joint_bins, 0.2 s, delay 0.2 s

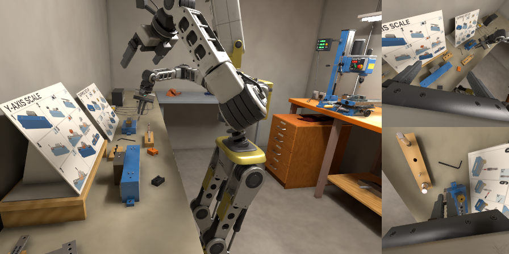R joints 101 77 -103 118 -101 80 -44, 416 -349 153, 24 -8 -97, 97 -5 24, 8. L joints 91 58 -41 106 -71 89 6, 423 189 452, 41 -62 -67, -79 -60 8, 110. Torso joints 452. Base. Camera 449 893 480, -25 -92 -32, -97 24 5

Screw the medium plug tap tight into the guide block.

142 113 111 71 161 136 81 0 129 128 128 127 128 129 128 255 126 128 128 128
